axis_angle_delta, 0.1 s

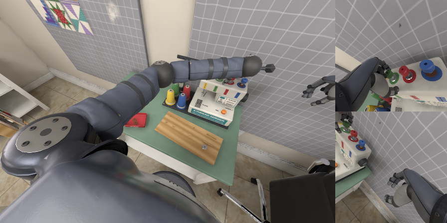R 679 -301 287, -1 0 -100, 91 40 -1, 28, tips 15 25 125, 24 68 126, 6 68 126, -10 40 66, -22 39 60. L 706 43 236, 22 13 -97, -84 -48 -26, 33, tips 15 -16 125, 13 -84 125, 6 -44 74, -10 -41 66, -22 -39 60. Base. Head 32 54. Camera 113 38 627, 49 30 -81, 52 -85 0

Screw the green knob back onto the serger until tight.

right position: -0.1 0.0 0.0; thumb: 0.0 -0.1 0.0; index: 0.0 0.0 0.0; middle: 0.0 0.0 0.0; ring: 0.0 0.0 0.0; little: 0.0 0.0 0.0
left position: -1.6 -1.7 0.1; rotation: 0.01 0.01 1.00 1.5; gripper: 3.0; thumb: 0.0 0.0 0.0; index: 0.2 0.6 0.0; middle: 0.0 0.0 0.0; ring: 0.0 0.0 0.0; little: 0.0 0.0 0.0
base: 0.0 0.0 0.0
head: -0.1 -0.1
